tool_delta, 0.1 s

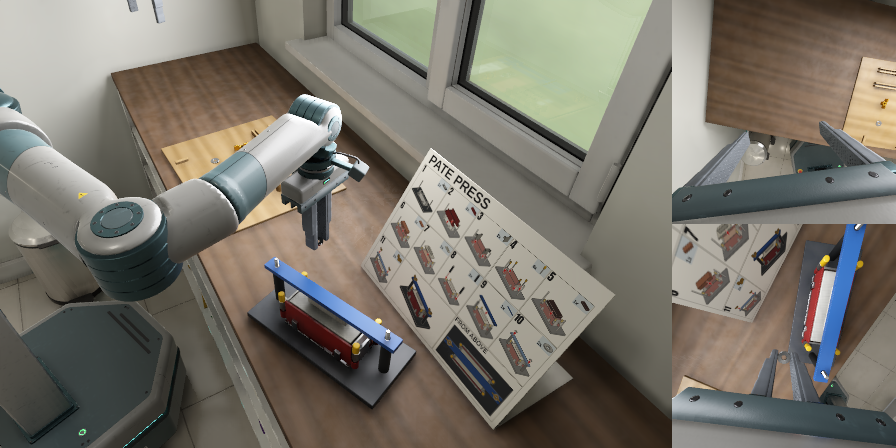R -35 654 669, -1 100 0, -63 0 -77, 23. L -558 503 1462, 0 100 0, 76 0 -65, 128. Base. Camera 795, 0 68 73, 100 0 0

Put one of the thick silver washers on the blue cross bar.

R576531480500501500478 L500500500 B500500500
